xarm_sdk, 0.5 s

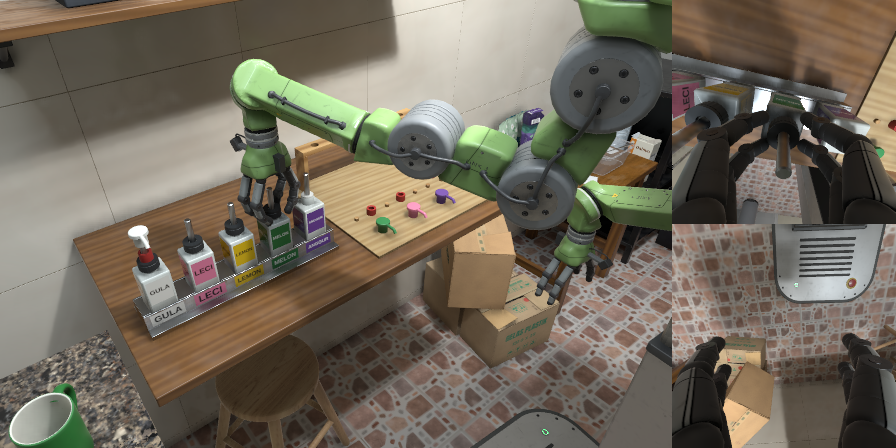R 252 -187 713, 0 0 -100, 0 100 0, 126, tips 18 -74 147, 18 74 147, -18 74 147, -18 -74 147. L 522 466 1044, 0 -1 -100, 27 -96 1, 34, tips 18 25 147, 18 -24 147, -18 -25 147, -18 24 147. Base. Camera -244 773 1584, 70 -41 -58, -53 -85 -3
right.set_servo_cartesian([251.5, -187.3, 712.9, -180.0, -0.1, 180.0])
right.set_gripper_position(850)
right.move_thumb(18.4, -73.8, 146.7)
right.move_index(18.4, 73.7, 146.7)
right.move_middle(-18.4, 73.7, 146.7)
right.move_ring(-18.4, -73.7, 146.7)
left.set_servo_cartesian([522.4, 466.3, 1044.1, 179.6, 0.2, 15.9])
left.set_gripper_position(227)
left.move_thumb(18.0, 25.1, 146.7)
left.move_index(18.4, -24.5, 146.6)
left.move_middle(-18.4, -25.4, 146.9)
left.move_ring(-18.4, 24.5, 146.7)
base.move(0.0, 0.0, 0.0)

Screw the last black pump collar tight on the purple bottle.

right.set_servo_cartesian([251.5, -187.1, 712.9, -180.0, 0.0, 180.0])
left.set_servo_cartesian([522.9, 466.8, 1060.5, 179.6, 0.2, 15.8])
left.set_gripper_position(210)
left.move_thumb(18.1, 24.1, 146.6)
left.move_index(18.4, -23.8, 146.5)
left.move_middle(-18.4, -24.1, 146.6)
left.move_ring(-18.4, 23.4, 146.5)
base.move(0.1, 0.1, 0.0)
